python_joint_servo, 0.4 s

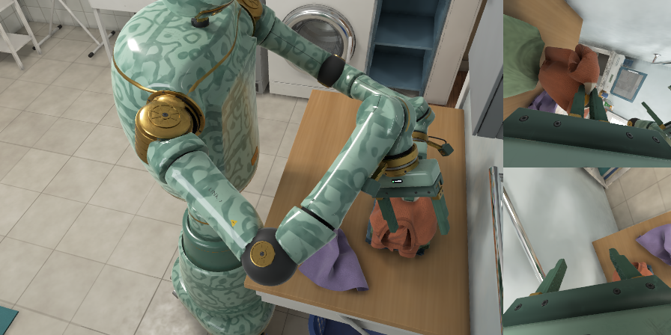R joints 78 38 -54 107 153 164 76, 538 -267 1151, 43 -31 -85, -85 18 -49, 80. L joints 55 13 -52 70 112 -67 50, 547 -63 989, 6 -88 -47, 3 -47 88, 10. Torso joints 374. Base. Camera 416 -757 1790, -24 64 -73, 96 28 -6
right.servo_j([1.370, 0.668, -0.934, 1.866, 2.669, 2.871, 1.324])
right.gripper.move(0.080)
left.servo_j([0.969, 0.233, -0.902, 1.230, 1.956, -1.164, 0.869])
left.gripper.move(0.010)
torso.move(0.374)
base.move(0.000, 0.000, 0.000)

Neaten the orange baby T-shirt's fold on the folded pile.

left.servo_j([0.938, 0.271, -0.871, 1.209, 2.006, -1.197, 0.798])
left.gripper.move(0.006)
